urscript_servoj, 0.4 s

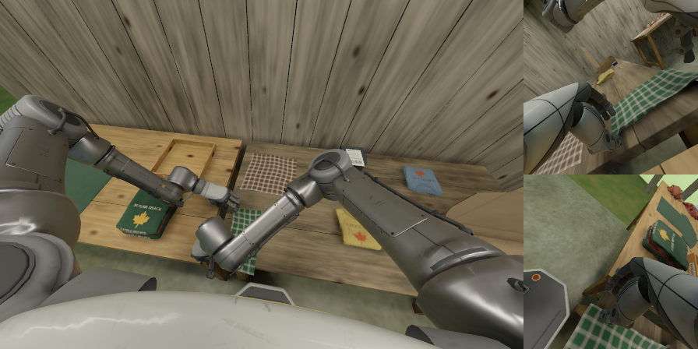R joints 72 -1 -109 110 41 -59 52, 254 201 52, 0 -30 -95, 0 95 -30, 38, tips 14 24 134, 25 78 135, 7 78 135, -11 79 131. L joints 70 62 -131 106 38 27 9, 456 205 53, 0 -31 -95, 0 95 -31, 38, tips 14 -23 134, 25 -78 135, 7 -78 135, -11 -79 131. Torso joints 841. Base. Head 9 52. Camera 130 15 733, 61 9 -79, 15 -99 0
servoj([1.2573, -0.0240, -1.9078, 1.9150, 0.7145, -1.0213, 0.9066]) # right
rq_move(161) # right
set_thumb([0.014, 0.024, 0.134]) # right
set_index([0.025, 0.078, 0.135]) # right
set_middle([0.007, 0.078, 0.135]) # right
set_ring([-0.011, 0.079, 0.131]) # right
servoj([1.2272, 1.0775, -2.2903, 1.8523, 0.6599, 0.4720, 0.1621]) # left
rq_move(160) # left
set_thumb([0.014, -0.023, 0.134]) # left
set_index([0.025, -0.078, 0.135]) # left
set_middle([0.007, -0.078, 0.135]) # left
set_ring([-0.011, -0.079, 0.131]) # left
set_torso([0.841])
set_base([0.000, 0.000, 0.0000])
set_head([0.1501, 0.9001])

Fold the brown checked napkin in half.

servoj([1.2833, 0.0373, -1.8666, 1.9840, 0.7046, -1.0210, 0.9090]) # right
rq_move(150) # right
set_thumb([0.014, 0.021, 0.134]) # right
set_index([0.025, 0.080, 0.135]) # right
set_middle([0.007, 0.081, 0.135]) # right
set_ring([-0.011, 0.081, 0.131]) # right
servoj([1.3017, 1.1048, -2.2960, 1.9125, 0.6485, 0.3977, 0.2033]) # left
rq_move(151) # left
set_thumb([0.014, -0.022, 0.134]) # left
set_index([0.025, -0.080, 0.135]) # left
set_middle([0.007, -0.079, 0.135]) # left
set_ring([-0.011, -0.080, 0.132]) # left
set_base([0.000, 0.000, 0.0001])
